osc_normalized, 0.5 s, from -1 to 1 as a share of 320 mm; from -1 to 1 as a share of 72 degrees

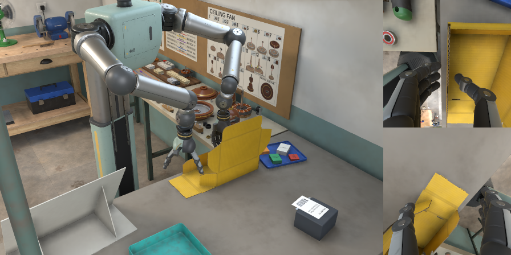R 471 -131 922, -4 -2 -100, -94 -34 4, 126, tips 0 -76 145, 23 74 146, 0 74 146, -23 74 147. L 469 163 879, 0 0 -100, 93 -37 0, 28, tips 0 24 145, 23 -21 147, 0 -21 147, -23 -21 147. Base. Camera 1298 -1147 1834, -53 69 -48, 79 61 0

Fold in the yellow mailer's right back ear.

[0.080, -0.048, -0.212, -0.007, 0.029, -0.072, -1.00, 0.000, 0.000, 0.000, 0.000, 0.000, 0.000, 0.000, 0.000, 0.000, 0.000, 0.000, 0.000, 0.001, 0.001, -0.057, 0.000, 0.000, 0.000, 0.81, 0.000, -0.019, 0.000, 0.000, 0.027, 0.000, 0.000, 0.022, 0.000, 0.000, 0.022, 0.000, 0.000, 0.000, 0.000]
